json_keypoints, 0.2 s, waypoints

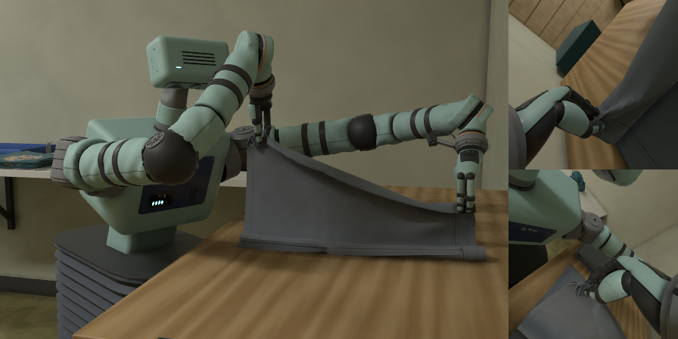R 355 81 215, -1 0 -100, -52 85 0, 0, tips 11 35 104, 18 46 105, 4 48 105. L 711 298 90, 0 0 -100, -52 85 0, 1, tips 12 -28 105, 18 -42 106, 3 -41 106. Base. Camera 1259 -774 325, -73 67 -14, 68 73 0
{"right": {"points": [355.2, 81.1, 335.1, 359.7, 72.1, 215.1, 349.3, 89.2, 215.1], "thumb": [11.1, 35.1, 103.7], "index": [17.9, 46.4, 104.8], "middle": [3.6, 47.6, 105.1]}, "left": {"points": [711.4, 298.1, 209.7, 705.5, 307.1, 89.7, 716.6, 289.0, 89.7], "thumb": [12.4, -27.9, 104.5], "index": [18.3, -42.3, 105.6], "middle": [3.0, -41.0, 105.5]}, "base": [0.0, 0.0, 0.000]}

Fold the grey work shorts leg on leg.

{"right": {"points": [382.7, 44.7, 343.5, 388.6, 36.2, 223.5, 377.3, 52.7, 223.4], "thumb": [17.8, 68.5, 83.4], "index": [16.4, 24.5, 93.1], "middle": [4.1, 35.2, 98.8]}, "left": {"points": [729.0, 273.6, 221.8, 723.9, 281.6, 101.7, 735.2, 265.1, 101.8], "thumb": [17.9, -64.8, 84.0], "index": [14.3, -15.8, 90.4], "middle": [4.8, -28.0, 97.5]}}
